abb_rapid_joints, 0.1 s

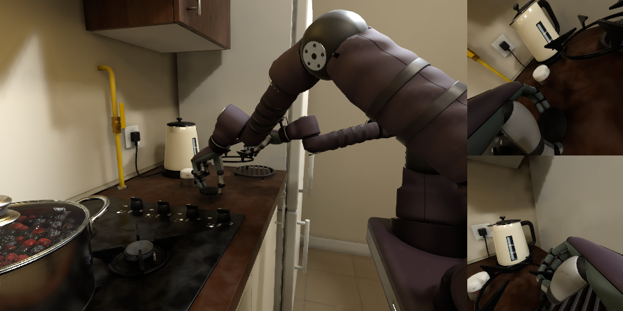R joints 105 60 88 131 -156 42 132, 589 -450 105, 69 27 -67, 56 -79 26, 0, tips 18 40 136, 21 55 139, 3 50 141, -14 52 134, -27 53 121. L joints -33 54 8 87 -69 29 64, 652 -209 32, 1 0 -100, -91 42 -1, 67, tips 16 0 140, 24 -82 141, 6 -82 141, -9 -37 57, -23 -35 52. Torso joints 501. Camera 336 550 314, 29 -93 -21, -95 -30 0
T_ROB_R: MoveAbsJ [104.8,59.7,88.4,130.9,-156.3,42.0,132.1], vmax, fine, tool0;
T_ROB_R: g_MoveTo 0.0;
T_ROB_R: Set_thumb [18.0,39.7,135.6];
T_ROB_R: Set_index [21.2,54.8,139.0];
T_ROB_R: Set_middle [2.7,50.1,140.6];
T_ROB_R: Set_ring [-13.7,52.2,134.2];
T_ROB_R: Set_little [-27.4,52.8,120.8];
T_ROB_L: MoveAbsJ [-32.7,54.0,7.5,86.9,-68.6,28.5,63.7], vmax, fine, tool0;
T_ROB_L: g_MoveTo 66.8;
T_ROB_L: Set_thumb [15.6,0.2,139.8];
T_ROB_L: Set_index [23.7,-81.6,140.8];
T_ROB_L: Set_middle [6.2,-81.5,140.7];
T_ROB_L: Set_ring [-8.8,-36.6,57.1];
T_ROB_L: Set_little [-23.4,-35.4,51.8];
Set_torso [500.5];

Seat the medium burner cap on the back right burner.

T_ROB_R: MoveAbsJ [104.9,60.0,88.5,130.9,-156.6,41.9,132.3], vmax, fine, tool0;
T_ROB_R: Set_thumb [20.9,61.1,125.5];
T_ROB_R: Set_index [20.4,41.1,132.2];
T_ROB_R: Set_middle [4.0,40.5,134.9];
T_ROB_R: Set_ring [-14.3,54.8,136.4];
T_ROB_R: Set_little [-27.3,52.7,120.8];
T_ROB_L: MoveAbsJ [-30.0,51.4,10.9,84.6,-64.2,32.9,57.4], vmax, fine, tool0;
T_ROB_L: g_MoveTo 51.8;
T_ROB_L: Set_thumb [16.0,-11.0,139.7];
T_ROB_L: Set_index [22.9,-76.3,140.0];
T_ROB_L: Set_middle [6.2,-74.8,139.5];
T_ROB_L: Set_ring [-8.8,-35.9,57.5];
T_ROB_L: Set_little [-23.4,-35.5,51.8];
